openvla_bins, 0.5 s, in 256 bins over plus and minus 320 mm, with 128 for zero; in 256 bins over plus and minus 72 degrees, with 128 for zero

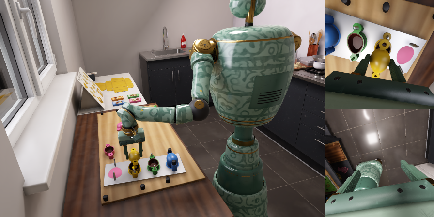R 605 -156 1715, 6 91 40, 96 -16 22, 110. L -129 209 1035, 7 91 40, -97 15 -18, 51. Base. Camera 695, -6 -91 -40

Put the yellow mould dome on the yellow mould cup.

128 128 128 128 128 128 255 128 131 124 129 130 129 111 128 128 128
